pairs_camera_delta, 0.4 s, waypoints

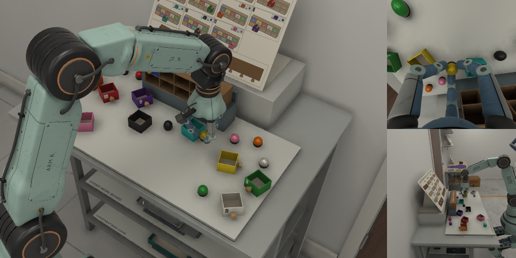R 29 13 1204, -3 70 71, -27 -69 67, 21, tips 0 -18 146, 16 9 146, -16 9 146. Base. Camera 1732, 3 -71 -70

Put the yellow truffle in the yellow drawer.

position x=+60 y=+44 z=-20 rotation rx=-0.4 ry=+0.3 rz=-0.3 grip=-14 thumb thumb_x=+0 thumb_y=+7 thumb_z=-3 index index_x=-11 index_y=-6 index_z=-5 middle middle_x=+10 middle_y=-5 middle_z=-5 | base forward=+0 left=+0 turn_left=+0.0
